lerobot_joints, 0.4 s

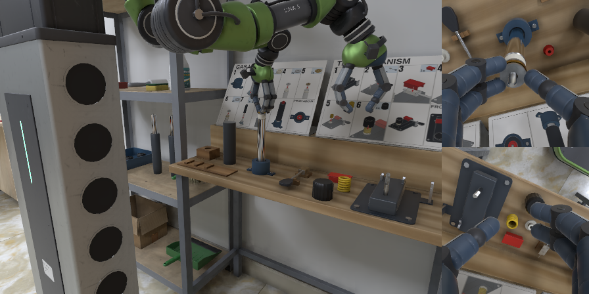R joints 25 -15 121 -23 -74 -145, 372 -401 264, 0 0 -100, -50 86 0, 30, tips 0 -24 145, 12 23 147, -12 23 147. L joints -42 22 71 -37 -104 -78, 496 -71 226, -1 -3 -100, 40 91 -3, 17, tips 0 17 145, 12 -17 147, -12 -16 146. Torso joints 817. Base. Camera -339 -568 337, 75 61 -24, 63 -78 -1
{"right_j1.pos": 24.7, "right_j2.pos": -14.6, "right_j3.pos": 121.2, "right_j4.pos": -22.8, "right_j5.pos": -73.5, "right_j6.pos": -144.9, "right_grip.pos": 23, "right_thumb_x.pos": 0.0, "right_thumb_y.pos": -24.1, "right_thumb_z.pos": 145.2, "right_index_x.pos": 11.5, "right_index_y.pos": 22.6, "right_index_z.pos": 146.7, "right_middle_x.pos": -11.5, "right_middle_y.pos": 22.6, "right_middle_z.pos": 146.7, "left_j1.pos": -41.9, "left_j2.pos": 22.5, "left_j3.pos": 71.3, "left_j4.pos": -37.2, "left_j5.pos": -104.0, "left_j6.pos": -77.9, "left_grip.pos": 13, "left_thumb_x.pos": 0.0, "left_thumb_y.pos": 17.2, "left_thumb_z.pos": 145.1, "left_index_x.pos": 11.5, "left_index_y.pos": -17.1, "left_index_z.pos": 146.7, "left_middle_x.pos": -11.5, "left_middle_y.pos": -16.1, "left_middle_z.pos": 145.8, "t1.pos": 816.7, "forward.pos": 0.0, "left.pos": 0.0, "turn_left.pos": 0.0}

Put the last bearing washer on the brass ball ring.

{"right_j1.pos": 24.7, "right_j2.pos": -14.5, "right_j3.pos": 121.1, "right_j4.pos": -22.8, "right_j5.pos": -73.6, "right_j6.pos": -144.9, "right_grip.pos": 24, "right_thumb_x.pos": 0.0, "right_thumb_y.pos": -24.3, "right_thumb_z.pos": 145.2, "right_index_x.pos": 11.5, "right_index_y.pos": 22.9, "right_index_z.pos": 146.8, "right_middle_x.pos": -11.5, "right_middle_y.pos": 22.9, "right_middle_z.pos": 146.8, "left_j1.pos": -41.9, "left_j2.pos": 22.6, "left_j3.pos": 70.5, "left_j4.pos": -37.1, "left_j5.pos": -103.5, "left_j6.pos": -77.4, "left_grip.pos": 2, "left_thumb_x.pos": 0.0, "left_thumb_y.pos": 13.1, "left_thumb_z.pos": 143.1, "left_index_x.pos": 11.5, "left_index_y.pos": -13.1, "left_index_z.pos": 144.6, "left_middle_x.pos": -11.5, "left_middle_y.pos": -12.9, "left_middle_z.pos": 144.7, "t1.pos": 816.6, "forward.pos": 0.1, "left.pos": 0.0, "turn_left.pos": 0.0}
